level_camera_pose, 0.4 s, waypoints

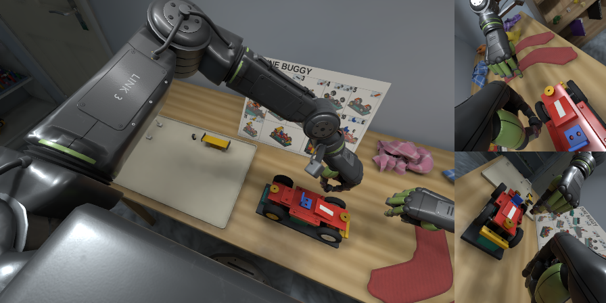R 427 518 166, -11 95 29, -81 -26 53, 0, tips 21 44 80, 17 48 125, 6 43 75, -10 40 66, -22 39 60. L 269 479 225, 0 100 1, -91 -1 41, 1, tips 15 -36 124, 16 -59 125, 6 -45 62, -10 -42 56, -22 -42 51. Base. Head 22 55. Camera 625, 0 82 58, 100 0 0
R607630292489595529419474553000t500500500i500500500m500500500r500500500l500500500 L567620306500600501409499541001t500500500i500500500m500500500r500500500l500500500 B500500500 E500500

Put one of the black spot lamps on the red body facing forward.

R607630292489595529419475553000t500499499 L568621306500600501409499541000t501493498i501507498r499500501
